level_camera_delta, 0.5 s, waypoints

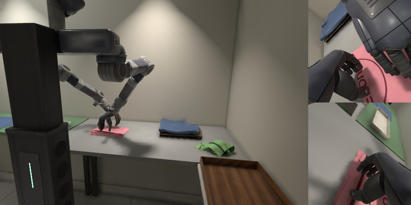R -334 439 1142, 0 100 0, -98 0 18, 46, tips 15 17 125, 21 77 125, 4 77 125, -13 78 122, -27 80 109. L -312 438 1261, 0 100 0, -98 0 18, 45, tips 15 -17 125, 21 -77 125, 4 -77 125, -13 -77 121, -28 -80 110. Base. Camera 1259, 0 21 98, 100 -2 0

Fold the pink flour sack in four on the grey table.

R498524501500501502499t500500500i500500500m500499500r500500500l500500500 L499525500500501498499t500500500i500501500m500500500r500500500l500500500 B500500500
